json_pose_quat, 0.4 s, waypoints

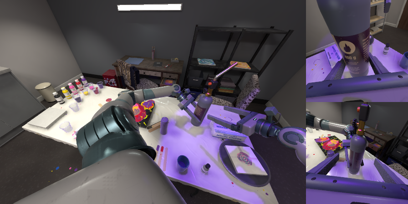R 600 244 319, 0 92 -39, 100 0 0, 128. L 604 325 193, 29 -83 -47, -95 -33 0, 74. Camera 98 77 737, 36 66 -66, 88 -48 0
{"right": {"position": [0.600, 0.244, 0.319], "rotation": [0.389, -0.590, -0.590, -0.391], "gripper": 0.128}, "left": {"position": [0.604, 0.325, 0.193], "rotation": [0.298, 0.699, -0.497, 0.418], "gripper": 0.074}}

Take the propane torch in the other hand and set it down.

{"right": {"position": [0.600, 0.260, 0.314], "rotation": [0.387, -0.588, -0.595, -0.389]}, "left": {"position": [0.604, 0.325, 0.196], "rotation": [0.298, 0.699, -0.497, 0.419], "gripper": 0.064}}
